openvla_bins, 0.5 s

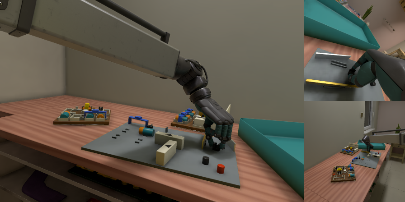R 193 126 572, -6 98 17, 74 16 -65, 2, tips 15 33 123, 16 63 122, 6 36 87, -8 31 78, -19 32 70. Base. Camera 244, 6 -98 -18

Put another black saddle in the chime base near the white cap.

128 118 126 128 128 128 0 128 134 126 129 121 126 128 125 123 128 127 123 129 127 122 128 128 128
